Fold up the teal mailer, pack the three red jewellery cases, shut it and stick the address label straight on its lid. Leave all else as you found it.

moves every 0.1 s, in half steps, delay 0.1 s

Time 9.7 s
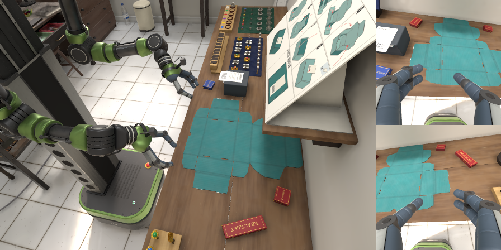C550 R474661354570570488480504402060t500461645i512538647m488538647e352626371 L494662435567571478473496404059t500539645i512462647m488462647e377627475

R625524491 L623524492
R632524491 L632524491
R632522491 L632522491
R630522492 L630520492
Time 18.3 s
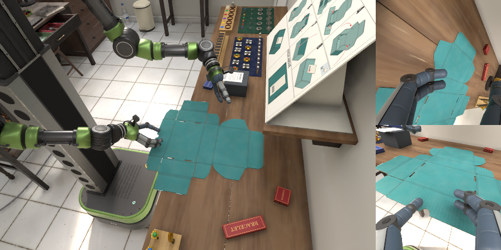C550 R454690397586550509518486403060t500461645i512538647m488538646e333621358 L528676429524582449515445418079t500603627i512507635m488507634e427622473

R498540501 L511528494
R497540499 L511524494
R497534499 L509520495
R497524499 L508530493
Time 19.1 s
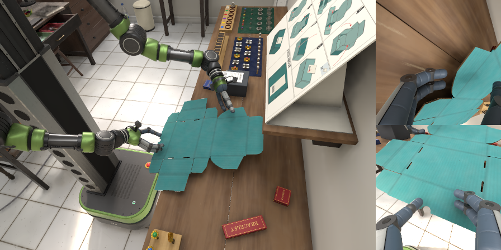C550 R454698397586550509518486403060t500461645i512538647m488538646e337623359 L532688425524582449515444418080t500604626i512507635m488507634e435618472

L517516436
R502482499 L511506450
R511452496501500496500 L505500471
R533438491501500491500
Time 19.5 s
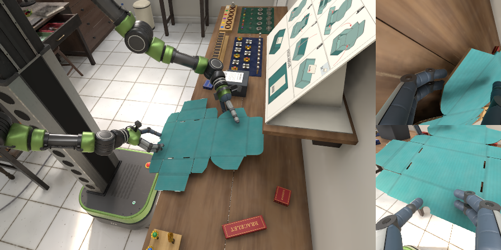C550 R454697396586550509518486403060t500461645i512538647m488538646e337623359 L535692416524582449515445418080t500604626i512507635m488507634e443614468

R565450486503500482500
R590474479503500478500
R603496475502500474500
R593512476501500479500
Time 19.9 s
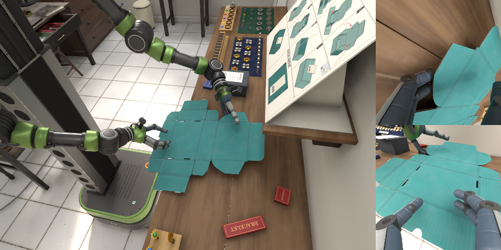C550 R465690394590542510517485403060t500461645i512538647m488538646e340624362 L535692415524582449515445418080t500604626i512507635m488507635e444613467

R568528482
R539530490502500493500 L498496501501504496500
R517522494 L498496501501510491500
L499492503502518480500m500502499
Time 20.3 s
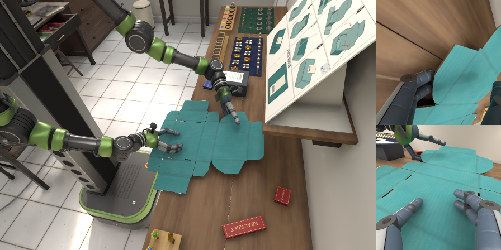C550 R476693391594534510516485403059t500461645i512538647m488537646e352627365 L535692415525582449513445418081t500604626i512507635m488506635e444613467

Rm500501501 L499488504503526472500m500503498
L496476506504532465500m500504496
Rt500500501 L492460507506536460500m500505495
Rm500502502 L484446509507536458500m500505494
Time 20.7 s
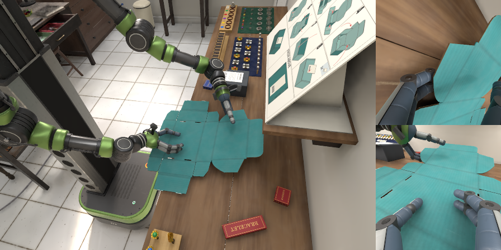C550 R476693391594533510516485402060t500461645i512538647m488537646e353627365 L535689415530579446493446416080t500604626i512507635m488506635e445612468

L476440512509534455500m500505495
L468438512508532453500
L460440513507526451500m500504497
Rm500503501 L452444513505520450500m500503499
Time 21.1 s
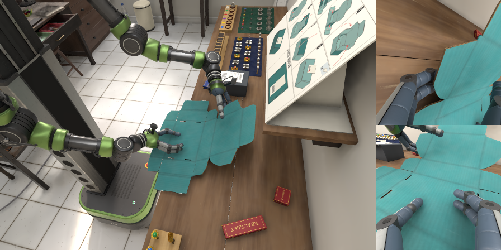C550 R476693391594533510516484403059t500461646i512538647m488537646e353627365 L532680417539573444464455418079t500604626i512507635m488508633e437617469

R500512500m500504501 L446448515500514448500m500502500
L440454515496508447500m500500501
L434462517493504446500
Rm500504502 L430468516490500444500m500500499
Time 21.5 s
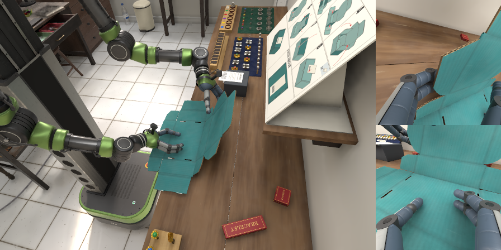C550 R476693391594533510516485402059t500461646i512538647m488537646e353627365 L523672419554559440447469421080t500604626i512507635m488507636e421624471

L426476518489498445500m500501497
L419484517487500445500m500502495
Rt500499500m500504501 L412492520487504445500m500503494
L402506523485508446500m500505493
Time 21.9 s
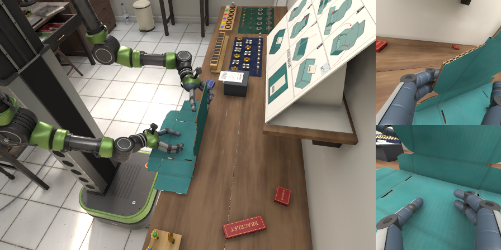C550 R476693391594533510516485402059t500462646i512538647m488538647e353627365 L512667422569536437439482422081t500604626i512507635m488505635e403628473

L392522524483516449500m500506495
L394534524485518454500m500507497
Rm500503500 L410538521488518464500m500507500
Rt500498500 L435530514492514475500m500506501
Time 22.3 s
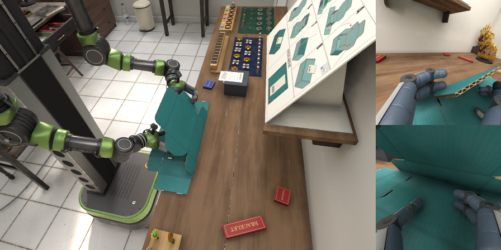C550 R476693391594533511516486402059t500462645i512538647m488539648e354627365 L497669426571513431431493428080t500604626i512507635m488508632e391628473

Rm500502499 L465518507m500503503
Rm500501499 Lm500499503
Rm500500499 Lm500495502
Rm500498499 L500502500500500500500m500494499
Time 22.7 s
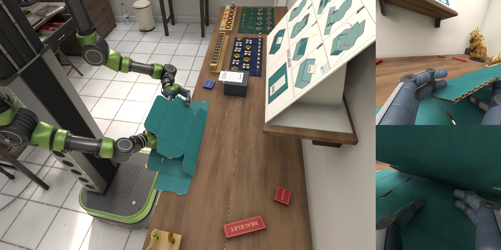C550 R476693391594533511516486402061t500461645i512538647m488541647e354627365 L489673427568503427427498432079t500604626i512507635m488509637e390628473

Rm500498500 L500500500m500491500
Rm500498500 L504498499m500491499
L520488496502496508500m500495498
Rt500498501 L543478490505490515500m500502496
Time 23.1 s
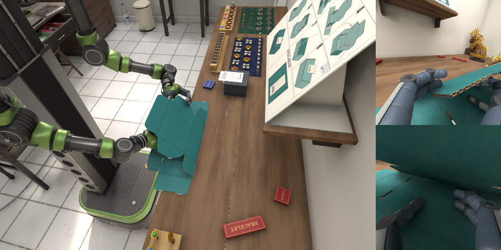C550 R476693391594533511516487402060t500461645i512538647m488539646e354627365 L489673427568503427427498432084t500604626i512507635m488500636e390628473

L579466483509484529500m500510495
L604460477512480538500m500511498
L615468473516482550500m500509500
L609482473516488556500m500509500
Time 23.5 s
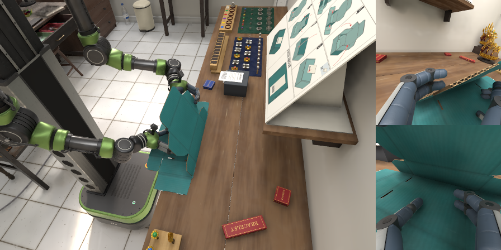C550 R476693391594533511516486402060t500461646i512538647m488538646e354627365 L502668424572518433434491426080t500604626i512507635m488507633e393628473

L600498476515494560500m500507500
Rt500497500 L591510483514498563500m500503501
L586520500514500563500m500497501
L583526524513502559500m500494501
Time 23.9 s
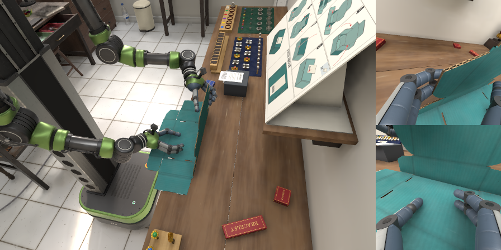C550 R476693391594533511516487402060t500461645i512538647m488538646e354627365 L518669421563547438442476422077t500604626i512507635m488513634e407627472

L575524562511502547500
R498506501495502504500 L557518593509500535500m500496500
R500496500496504514500 L498504587516490524500
R504482501497508524500t500498501 L437492560525482519500
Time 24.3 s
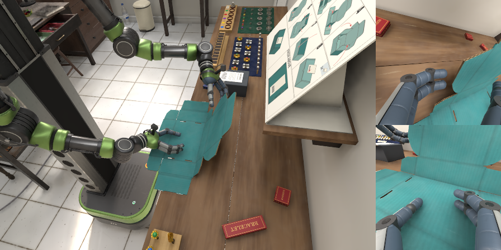C550 R477693391593534511516487402060t500461645i512538647m488538646e354627365 L529673431548565441449467421080t500604626i512507635m488508635e427622474

R510478497499512536500 L384484525532478515500
R511478494500514546500 L358482497534478514500
R512486492502516552500t500502500 L349488475530480514500
R516492491501516556500 L349496460525484513500
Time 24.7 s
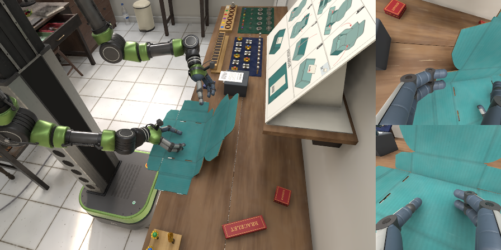C550 R478691391585553506513490401062t500459646i512538647m488538646e353627365 L512672435547578459461477411080t500604626i512507635m488507635e410627473

R518496492501516556500 L352504457522488516500
R520496491502516558500 L351510462519492519500
R517498493502518558500 L350514472517494522500
R516496491502518558500 L347518480516494522500
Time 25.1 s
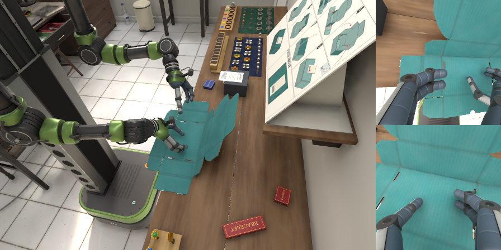C550 R481691389565576501508494400060t500460646i512538647m488538646e361628365 L488673429542587473469485406080t500604626i512507635m488507635e387628474

R516496491501518556500 L352534478507498510500
R518498492501516556500 L360556469498502492500
R518500492504516558500 L371578458484508471500
R519504494504516558500 L381592450475510454500
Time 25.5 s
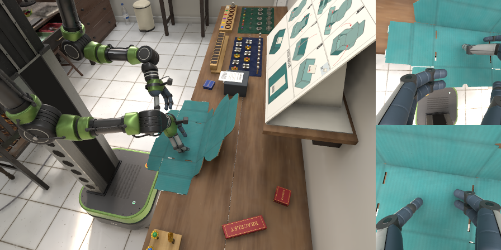C550 R483691388538593497500496400060t500460646i512538647m488538646e375628366 L464679425539589477471488405080t500604626i512507635m488507635e369624481

R515512495503514547500 L400590457472510452500
R511522496501510535500 L419578469476506457500
R505522496500506521500 L446554484484504469500
R501520497 L471532495
